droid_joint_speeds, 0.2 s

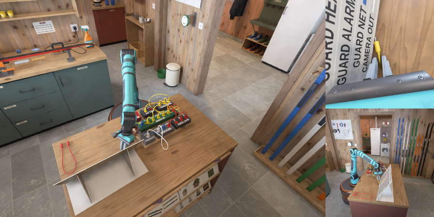R joints 6 6 103 -17 56 -131, 755 -128 18, 24 -27 -93, -73 -68 0, 14. Base. Camera 1442 -65 979, -71 20 -67, 23 97 4

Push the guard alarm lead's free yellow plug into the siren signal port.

[0.00, 0.00, 0.00, 0.00, 0.00, 0.00, 0.88, 0.000, 0.000, 0.00]
